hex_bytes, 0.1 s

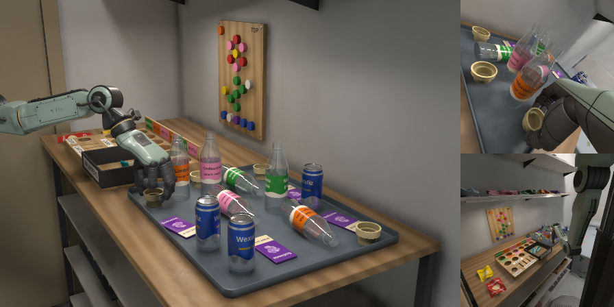R -197 483 1177, 0 100 0, 86 0 -51, 48, tips 20 21 149, 31 89 150, 8 87 150, -13 48 80. Base. Camera 523, 0 31 95, 100 0 0

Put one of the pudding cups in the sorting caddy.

800800800800800800BB180682A7F38007EB7FA8007ED7F48008007EC800800800
